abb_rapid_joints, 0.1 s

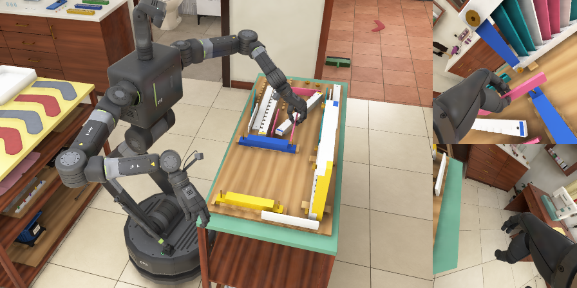R joints 62 77 -64 117 49 -72 66, 455 -390 140, 0 0 -100, 93 -37 0, 50, tips 15 14 124, 24 79 126, 6 80 126, -10 40 66, -21 39 59. L joints 89 55 -95 99 54 -65 66, 557 292 132, -1 0 -100, -98 -21 1, 2, tips 15 -37 124, 24 -54 125, 6 -54 125, -10 -42 56, -22 -42 51. Torso joints 300. Base. Camera 963 -1125 1171, -39 68 -63, 88 48 -3
T_ROB_R: MoveAbsJ [61.6,77.2,-64.3,117.3,48.9,-72.0,66.5], vmax, fine, tool0;
T_ROB_R: g_MoveTo 50.3;
T_ROB_R: Set_thumb [15.1,14.3,124.5];
T_ROB_R: Set_index [24.1,79.3,125.9];
T_ROB_R: Set_middle [6.5,80.0,125.8];
T_ROB_R: Set_ring [-10.1,40.2,66.0];
T_ROB_R: Set_little [-21.1,39.4,59.3];
T_ROB_L: MoveAbsJ [89.1,55.1,-95.1,99.0,54.1,-64.7,66.0], vmax, fine, tool0;
T_ROB_L: g_MoveTo 2.1;
T_ROB_L: Set_thumb [15.2,-37.0,123.6];
T_ROB_L: Set_index [23.9,-53.8,125.5];
T_ROB_L: Set_middle [6.3,-54.2,124.9];
T_ROB_L: Set_ring [-9.7,-42.1,56.3];
T_ROB_L: Set_little [-21.9,-41.6,51.4];
Set_torso [299.8];
Set_base [0.0,0.0,0.0];

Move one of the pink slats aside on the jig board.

T_ROB_R: MoveAbsJ [61.5,77.1,-64.5,117.2,48.7,-71.8,66.6], vmax, fine, tool0;
T_ROB_R: g_MoveTo 50.1;
T_ROB_R: Set_thumb [14.9,14.1,124.5];
T_ROB_R: Set_index [24.2,79.2,125.9];
T_ROB_R: Set_middle [6.4,80.2,125.8];
T_ROB_R: Set_ring [-10.2,40.2,65.8];
T_ROB_R: Set_little [-20.8,39.4,59.3];
T_ROB_L: MoveAbsJ [88.6,54.0,-95.5,89.5,56.9,-59.1,58.9], vmax, fine, tool0;
T_ROB_L: g_MoveTo 0.0;
T_ROB_L: Set_thumb [17.1,-50.5,119.0];
T_ROB_L: Set_index [22.0,-45.9,122.5];
T_ROB_L: Set_middle [6.1,-47.4,122.2];
T_ROB_L: Set_ring [-9.8,-42.2,56.0];
T_ROB_L: Set_little [-21.3,-40.8,52.2];
Set_torso [301.2];
